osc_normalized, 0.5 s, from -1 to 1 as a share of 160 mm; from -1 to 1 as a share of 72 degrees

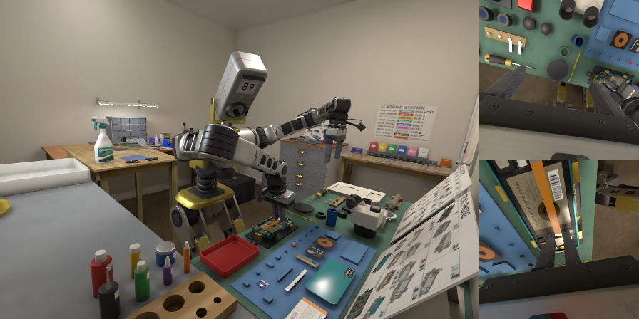R 331 -5 38, 1 26 -97, -100 4 0, 16. L 419 228 258, 0 0 -100, 0 -100 0, 110. Base. Camera 707 -707 430, -63 75 -22, 76 65 6

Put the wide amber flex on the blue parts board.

[-0.003, 0.001, -0.004, 0.000, 0.000, 0.000, 0.78, 0.000, 0.000, 0.000, 0.000, 0.000, 0.000, -1.00, 0.000, 0.000, 0.000]
